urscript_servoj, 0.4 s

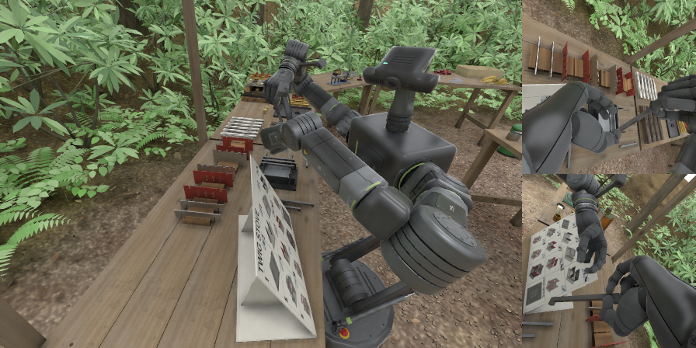R joints 131 64 -75 119 114 -69 16, 380 -150 371, 17 20 -96, 62 74 26, 0, tips 18 36 106, 20 54 108, 7 45 63, -10 43 56, -22 41 51. L joints 118 41 -86 111 126 -41 87, 387 -60 345, -51 -82 -26, -81 35 47, 24, tips 15 -28 124, 24 -66 125, 6 -66 125, -10 -40 66, -21 -39 59. Torso joints 206. Base. Camera 577 595 644, -16 -81 -56, -98 18 4
servoj([2.2826, 1.1101, -1.3071, 2.0714, 1.9886, -1.2048, 0.2822]) # right
rq_move(255) # right
set_thumb([0.018, 0.036, 0.106]) # right
set_index([0.020, 0.054, 0.108]) # right
set_middle([0.007, 0.045, 0.063]) # right
set_ring([-0.010, 0.043, 0.056]) # right
set_little([-0.022, 0.041, 0.051]) # right
servoj([2.0587, 0.7097, -1.4985, 1.9422, 2.2046, -0.7199, 1.5174]) # left
rq_move(192) # left
set_thumb([0.015, -0.028, 0.124]) # left
set_index([0.024, -0.066, 0.125]) # left
set_middle([0.006, -0.066, 0.125]) # left
set_ring([-0.010, -0.040, 0.066]) # left
set_little([-0.021, -0.039, 0.059]) # left
set_torso([0.206])
set_base([0.000, 0.000, 0.0000])

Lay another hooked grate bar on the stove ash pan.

set_thumb([0.019, 0.043, 0.103]) # right
set_index([0.021, 0.047, 0.104]) # right
set_little([-0.021, 0.041, 0.051]) # right
servoj([2.0812, 0.6838, -1.5350, 1.9536, 2.1497, -0.6409, 1.6186]) # left
set_ring([-0.010, -0.041, 0.066]) # left
